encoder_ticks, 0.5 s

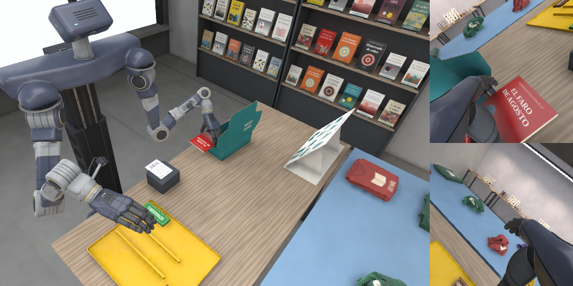R joints 40 45 -28 105 44 -80 -8, 573 -236 349, 40 14 -91, 85 31 42, 96, tips 15 -22 117, 21 116 118, 4 117 119, -13 118 115, -28 114 95. L joints 35 14 36 102 35 -115 -65, 312 412 116, -1 -19 -98, -97 22 -3, 96, tips 4 15 119, 21 -118 117, 4 -106 124, -13 -103 120, -28 -114 95. Torso joints 649. Base. Camera 1010 -479 1088, -44 61 -66, 77 63 7
2509,2559,1727,3242,2551,1135,1953,96,15,-22,117,21,116,118,4,117,119,-13,118,115,-28,114,95,2448,2211,2458,3211,2449,745,1313,96,4,15,119,21,-118,117,4,-106,124,-13,-103,120,-28,-114,95,649,0,0,2048

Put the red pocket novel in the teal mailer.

2509,2558,1727,3243,2552,1134,1953,96,15,-23,118,21,116,118,4,117,120,-13,118,115,-28,114,95,2620,2401,2380,2966,2358,747,1203,96,2,-1,122,21,-118,117,4,-96,125,-13,-90,122,-28,-115,94,649,0,0,2048
